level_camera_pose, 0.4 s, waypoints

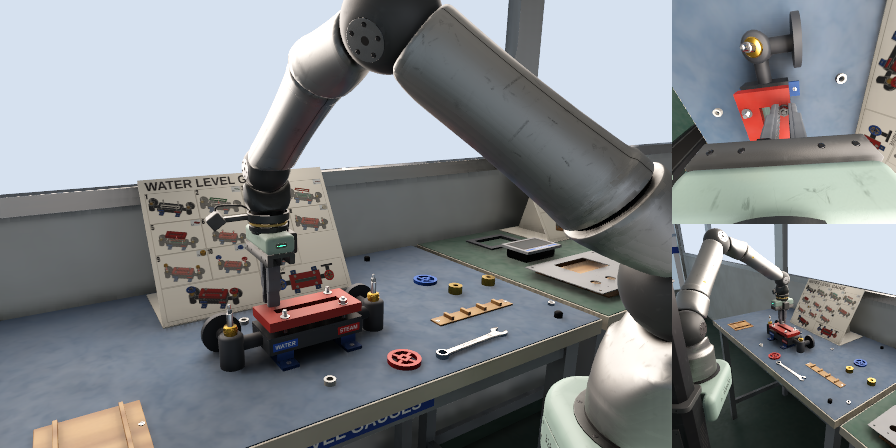R -113 321 775, 0 100 0, -47 0 88, 12. Camera 1262, 0 24 97, 100 0 0
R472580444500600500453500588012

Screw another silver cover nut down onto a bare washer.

R472580444500600500489500599027
